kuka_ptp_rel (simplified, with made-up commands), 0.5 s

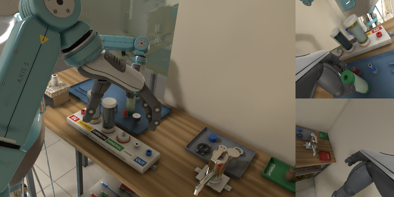R joints 101 57 -43 113 82 -115 47, 418 -302 466, 0 0 -100, 100 -1 0, 96, tips 15 -12 123, 21 106 124, 4 106 125. L joints 53 55 -43 71 103 -95 -91, 452 369 111, 0 -1 -100, 18 98 -1, 33, tips 15 -21 124, 24 -69 125, 6 -69 125. Torso joints 373. Base. Camera 425 -706 771, 8 84 -53, 99 -3 10

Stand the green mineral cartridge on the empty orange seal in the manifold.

R: PTP_REL {A1 -0.05, A2 0.04, A3 0.01, A4 0.00, A5 -0.01, A6 0.04, A7 -0.04}
L: PTP_REL {A1 5.63, A2 1.69, A3 0.45, A4 8.80, A5 3.31, A6 -3.12, A7 11.18}
L: GRIP(17.8)
